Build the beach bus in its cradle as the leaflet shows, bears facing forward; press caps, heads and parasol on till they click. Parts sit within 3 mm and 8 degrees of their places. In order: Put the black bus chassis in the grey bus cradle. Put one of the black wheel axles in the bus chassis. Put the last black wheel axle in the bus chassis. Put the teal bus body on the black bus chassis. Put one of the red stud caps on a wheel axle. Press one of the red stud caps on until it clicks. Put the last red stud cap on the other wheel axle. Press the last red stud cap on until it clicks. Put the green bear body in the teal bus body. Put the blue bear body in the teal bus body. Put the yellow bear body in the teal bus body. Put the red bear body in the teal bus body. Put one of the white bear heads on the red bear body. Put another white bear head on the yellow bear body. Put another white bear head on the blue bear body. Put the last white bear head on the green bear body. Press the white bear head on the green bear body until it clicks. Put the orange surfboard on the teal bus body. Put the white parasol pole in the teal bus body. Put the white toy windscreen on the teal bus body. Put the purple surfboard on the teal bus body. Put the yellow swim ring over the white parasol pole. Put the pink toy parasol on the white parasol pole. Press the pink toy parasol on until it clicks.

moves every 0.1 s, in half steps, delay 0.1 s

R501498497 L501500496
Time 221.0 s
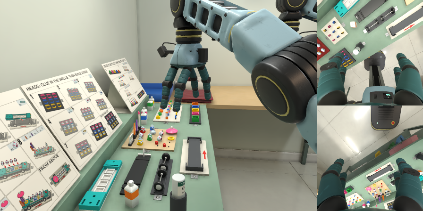C516 R595530429500600500431500427112t519434631i519566631m481566631r481434631e663506414 L516536389500600500569500573112t519566631i519434631m481434631r481566631e544513325

R501496497 L501496496
R501486497e498488501 L501488496e499490503
R501474497e498474501 L501474497e499476503
R501458496e498458501 L501458497e498458501
R501444496e496448499 L501444497e500454506
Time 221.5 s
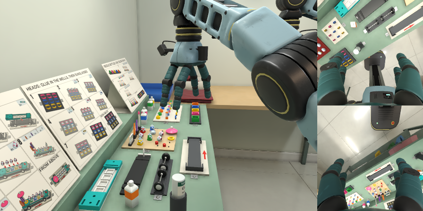C516 R595527430500600500431500427112t519434631i519566631m481566631r481434631e663503413 L516533389500600500569500573112t519566631i519434631m481434631r481566631e544510325

R501432496e493442498 L501434496e504456516
R499432498e490442497 L501434496e506458517
R499438498e493444498 L501438496e505456513
R501442497e496446499 L501444497e503452508
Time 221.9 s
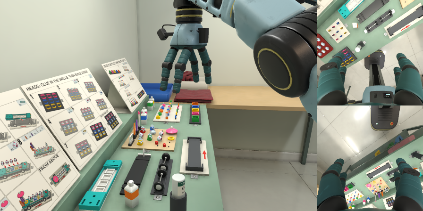C516 R595516430500600500432500427112t519434631i519566631m481566631r481434631e662493413 L516521389500600500569500573112t519566631i519434631m481434631r481566631e545502327

R501444497e498446501 L501446497e499450504
R501444497e498446501 L501446497e499448503
R501446497e498444501 L502444495e498446501
R501446496e498446501 L501446496e498446501
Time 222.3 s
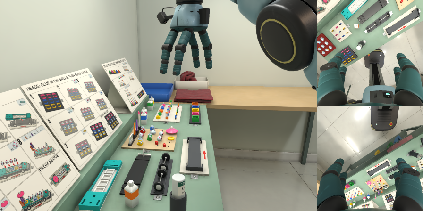C516 R595507430500600500431500427112t519434631i519566631m481566631r481434631e662483413 L516513389500600500569500573112t519566631i519434631m481434631r481566631e545493327

R501444496e496446501 L501444496e499448503
R501442496e496446501 L501444496e499448504
R501444497e496446501 L502446495e498446501
R501444497e496446499 L502446495e501448502
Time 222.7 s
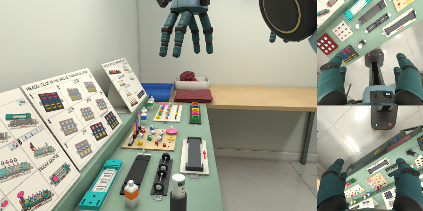C516 R595498429500600500431500427112t519434631i519566631m481566631r481434631e662474413 L516504389500600500569500573112t519566631i519434631m481434631r481566631e545483327

R501448497e498448501 L501448496e498450501
R501452496e499448503 L501454497e496444495
R499464496e501454504 L501464497e493444487
R499476498 L501478497e494462489
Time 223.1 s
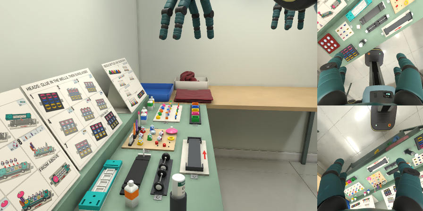C516 R595490429500600500431500427112t519434631i519566631m481566631r481434631e663465413 L516496389500600500569500573112t519566631i519434631m481434631r481566631e545474326

Le499484496
R501496497 L501496496
hold
hold
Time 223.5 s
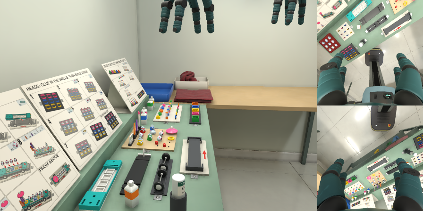C516 R595488430500600500431500427112t519434631i519566631m481566631r481434631e663464414 L516494389500600500569500573112t519566631i519434631m481434631r481566631e544471325

hold
B501499501
B503495504
B507489509
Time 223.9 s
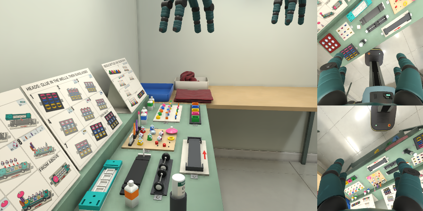C516 R594488430500600500432500427112t519434631i519566631m481566631r481434631e663464415 L516494389500600500568500573112t519566631i519434631m481434631r481566631e545471326

B512481515
B517474521
B522467527
B526461532
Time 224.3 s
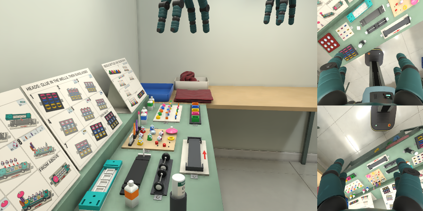C516 R589488440500600500436500423112t519434631i519566631m481566631r481434631e659464428 L513494394500600500564500577112t519566631i519434631m481434631r481566631e546471333

B530455536
B534451540
B537447543
B538444546
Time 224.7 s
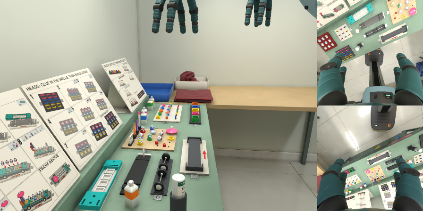C516 R579488459500600500445500416112t519434631i519566631m481566631r481434631e649464455 L509494405500600500555500584112t519566631i519434631m481434631r481566631e548471348

B540442548
B541441549
B542440549
B541441549
